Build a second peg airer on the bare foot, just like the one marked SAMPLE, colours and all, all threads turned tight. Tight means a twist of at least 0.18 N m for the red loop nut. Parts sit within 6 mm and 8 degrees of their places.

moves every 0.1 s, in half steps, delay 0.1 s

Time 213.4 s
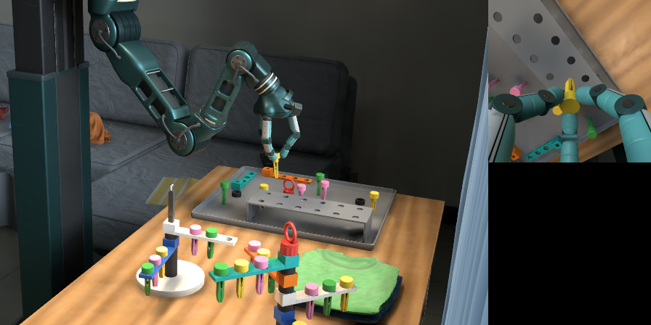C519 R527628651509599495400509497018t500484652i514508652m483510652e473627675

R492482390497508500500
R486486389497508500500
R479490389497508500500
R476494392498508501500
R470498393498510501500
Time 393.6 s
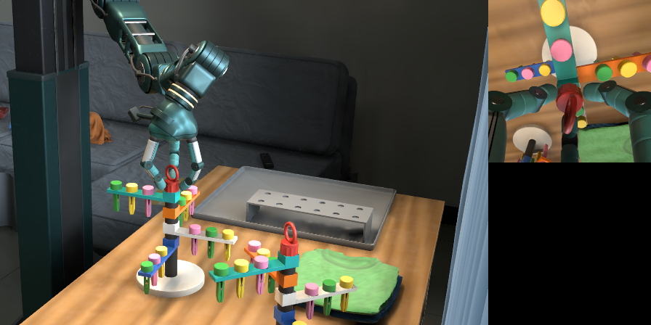C519 R473621575500600500580500560033t500476651i522513652m479512651e458581641

R498500501499416498500t500498501m499501501
R498500501499416498500m498501501
R498500501500416500500i501500501
R500500500500418500500
R499502498500434500500
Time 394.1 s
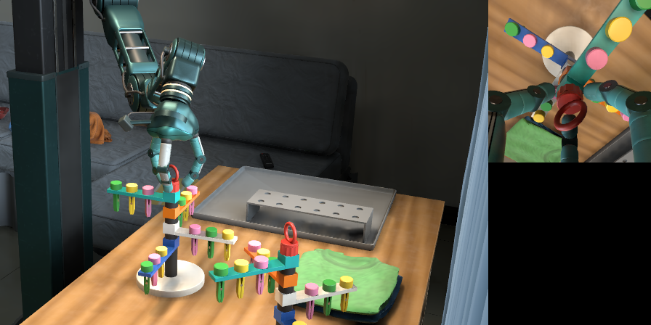C519 R472621575500600500515500599036t500474652i523513652m477513652e452594645

R499500498500452500500
R498500501500474500500
hold
hold
hold
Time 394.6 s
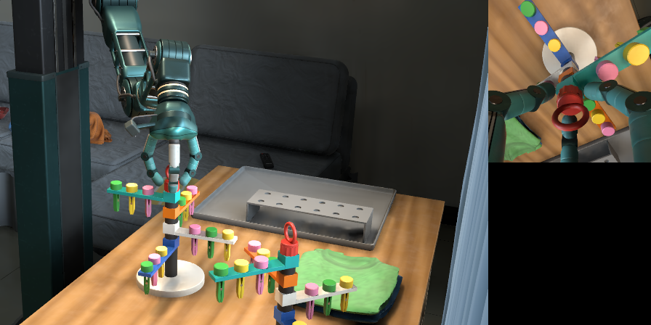C519 R472621575500600500484500599036t500474652i523513653m477513652e448596645

Rt500505500i495497500m504498500
hold
Rt500505500i495497500m504498500
Rt500505500i495497499m504498500
Rt500500501i497499499m504498500
Rt500503499i495497498m503498499
